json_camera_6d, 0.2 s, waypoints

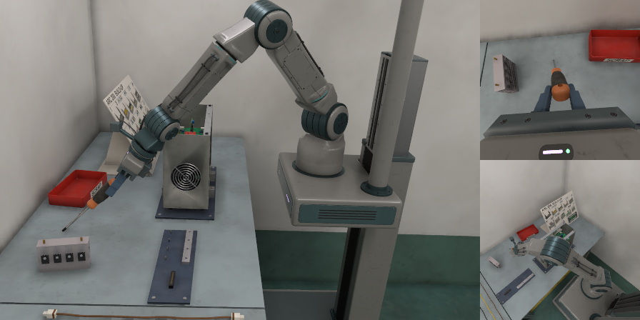R -333 73 1140, -63 73 27, -4 -38 92, 33. Base. Camera 639, 6 -92 -38
{"arm": {"position": [-0.333, 0.073, 1.140], "rotation": [-0.776, -0.571, -0.269, -0.041, -0.380, 0.924], "gripper": 0.033}, "base": [0.000, 0.000, 0.000]}

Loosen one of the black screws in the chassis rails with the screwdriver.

{"arm": {"position": [-0.333, 0.074, 1.140], "rotation": [-0.775, -0.572, -0.269, -0.041, -0.379, 0.925], "gripper": 0.031}, "base": [0.000, 0.000, 0.000]}
